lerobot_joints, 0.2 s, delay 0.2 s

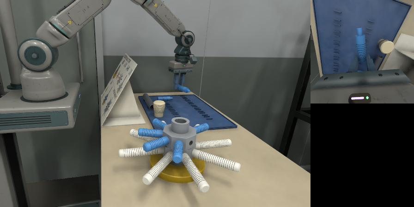R joints 0 43 7 86 0 53 78, 634 65 144, -3 8 -100, -95 -30 1, 22. Torso joints 608. Base. Camera 272 -851 391, 25 91 -33, 97 -25 4
{"j1.pos": -0.5, "j2.pos": 42.6, "j3.pos": 6.5, "j4.pos": 85.7, "j5.pos": 0.2, "j6.pos": 53.3, "j7.pos": 77.8, "grip.pos": 20, "t1.pos": 607.9, "forward.pos": 0.0, "left.pos": 0.0, "turn_left.pos": 0.0}

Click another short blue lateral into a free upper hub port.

{"j1.pos": 5.2, "j2.pos": 42.2, "j3.pos": -0.3, "j4.pos": 83.5, "j5.pos": 5.5, "j6.pos": 54.8, "j7.pos": 88.1, "grip.pos": 0, "t1.pos": 608.0, "forward.pos": 0.2, "left.pos": 0.0, "turn_left.pos": 0.0}
